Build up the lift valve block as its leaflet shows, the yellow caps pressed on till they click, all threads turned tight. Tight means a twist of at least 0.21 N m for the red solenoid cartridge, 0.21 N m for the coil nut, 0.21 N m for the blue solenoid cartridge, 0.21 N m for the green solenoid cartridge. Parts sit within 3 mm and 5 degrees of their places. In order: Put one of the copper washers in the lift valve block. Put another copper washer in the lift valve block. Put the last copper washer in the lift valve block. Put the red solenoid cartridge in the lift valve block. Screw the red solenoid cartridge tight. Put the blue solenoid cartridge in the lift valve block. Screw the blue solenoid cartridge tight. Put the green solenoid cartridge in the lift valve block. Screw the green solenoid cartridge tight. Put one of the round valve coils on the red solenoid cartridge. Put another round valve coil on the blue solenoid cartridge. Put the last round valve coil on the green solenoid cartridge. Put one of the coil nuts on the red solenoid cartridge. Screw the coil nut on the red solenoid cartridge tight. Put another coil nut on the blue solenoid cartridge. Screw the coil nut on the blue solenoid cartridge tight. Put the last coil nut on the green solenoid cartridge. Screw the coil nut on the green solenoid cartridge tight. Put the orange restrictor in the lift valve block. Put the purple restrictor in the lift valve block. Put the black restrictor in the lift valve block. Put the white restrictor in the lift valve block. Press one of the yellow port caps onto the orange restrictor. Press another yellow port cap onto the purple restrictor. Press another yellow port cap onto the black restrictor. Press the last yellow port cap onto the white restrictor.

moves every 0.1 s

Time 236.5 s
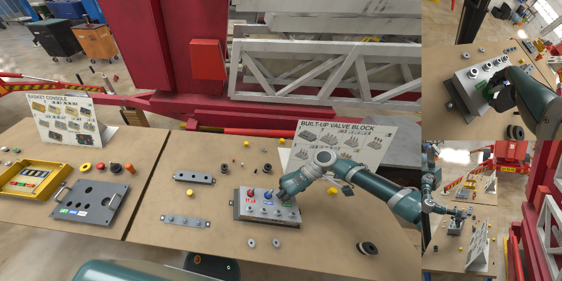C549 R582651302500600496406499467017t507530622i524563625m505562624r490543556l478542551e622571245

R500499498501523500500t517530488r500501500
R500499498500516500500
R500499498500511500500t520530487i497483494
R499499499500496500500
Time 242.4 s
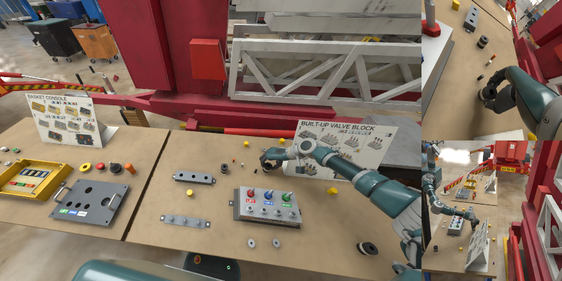C549 R575656342500600500411500546030t515523624i524567625m507568625r490542557l478542551e613578261

R476460471500502500500r499501499e518475478
R471458466500503500500
R469459464500503500500
R468461463500503501500
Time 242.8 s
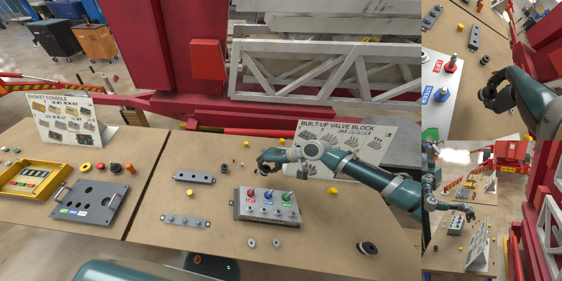C549 R563638328501600501413500549030t515523624i524567625m507568625r490543556l478542551e621567251

R468461463500503501500
R468463463499503500500
R468465463499502500500
R471472466499502501500
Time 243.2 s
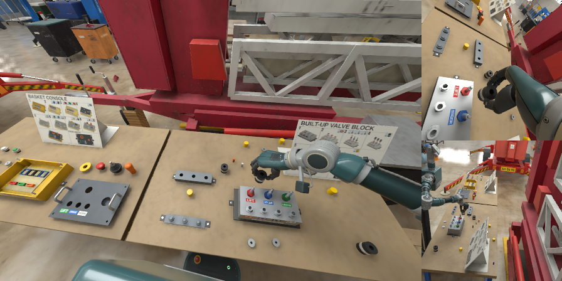C549 R550623312500600501415500553030t515523624i524567625m507568625r490543556l478542551e624561242

R475481471
R484497482
R493510493500500500500
R497510498
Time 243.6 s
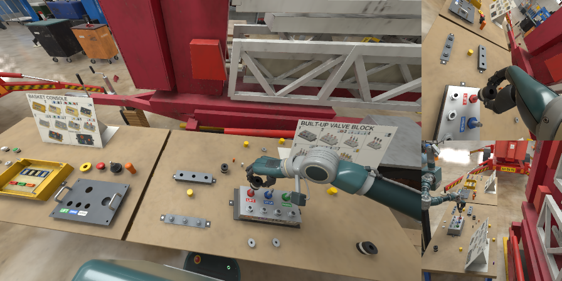C549 R545623306500600500416500554030t515523624i524567625m507568625r490543556l478542551e625561240

hold
hold
hold
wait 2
R499500500
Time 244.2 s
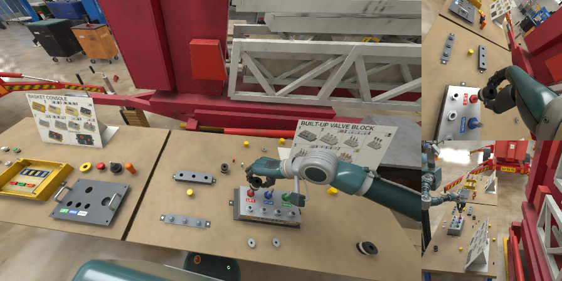C549 R545623306500600500416500554030t515523624i524567625m507568625r490543556l478542551e625561240

hold
hold
hold
R499500499e500496500
